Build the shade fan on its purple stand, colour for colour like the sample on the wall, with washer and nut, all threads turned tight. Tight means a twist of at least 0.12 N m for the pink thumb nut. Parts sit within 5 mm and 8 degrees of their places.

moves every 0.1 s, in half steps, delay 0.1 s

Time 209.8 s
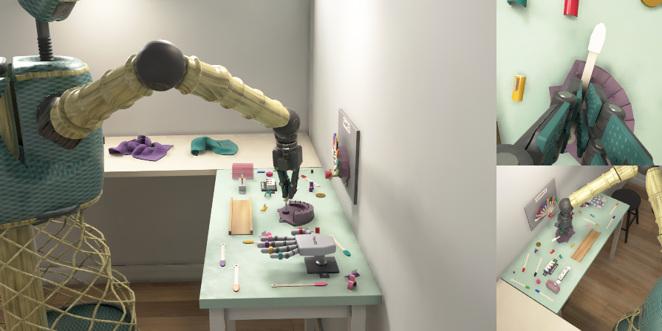C518 R531652652506599515592500462008e449542569

R501500506
R501500506503500499500
hold
R500498504
R499498502507500497500e492514483
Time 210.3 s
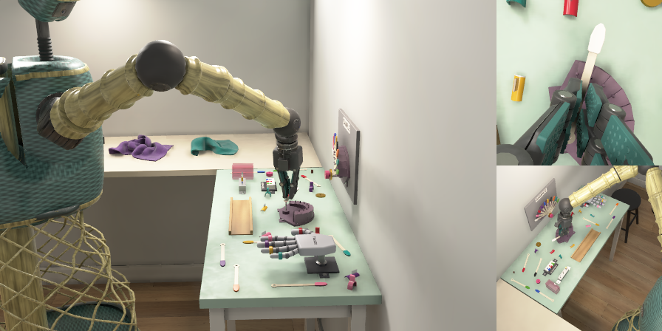C518 R531652652506599516592500462008e449542569

R498500499510500495500e486526470
R497502498513500494500
R497502498516500493500
R497502498515500495500
R498500499509500496500
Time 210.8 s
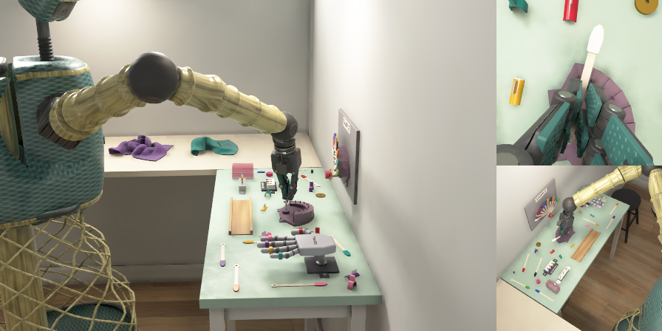C518 R530653651511596527593500462008e445549560

R501500503504500498500
R502500504
R501500503497500501500
R500502500496500502500
R499504502493500503500
